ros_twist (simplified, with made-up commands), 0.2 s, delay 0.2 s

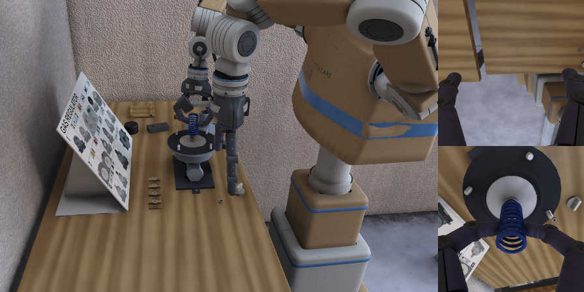R 405 -164 172, 8 14 -99, -87 50 0, 26, tips 0 -21 129, 0 22 130. L 398 294 321, 0 0 -100, 0 -100 0, 126, tips 0 75 146, 0 -74 147. Base. Camera 531 902 714, -17 -85 -49, -98 16 5

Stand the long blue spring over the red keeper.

right_twist: {linear: {x: 0.000, y: 0.002, z: -0.023}, angular: {x: 0.00, y: 0.00, z: 0.00}}
right_gripper: {position: 0.012}
right_thumb: {thumb_x: 0.000, thumb_y: 0.000, thumb_z: 0.000}
right_index: {index_x: 0.000, index_y: 0.000, index_z: 0.000}
left_twist: {linear: {x: 0.000, y: 0.000, z: 0.000}, angular: {x: 0.00, y: 0.00, z: 0.00}}
left_gripper: {position: 0.126}
left_thumb: {thumb_x: 0.000, thumb_y: 0.000, thumb_z: 0.000}
left_index: {index_x: 0.000, index_y: 0.000, index_z: 0.000}
cmd_vel: {linear: {x: 0.000, y: 0.000}, angular: {z: 0.00}}
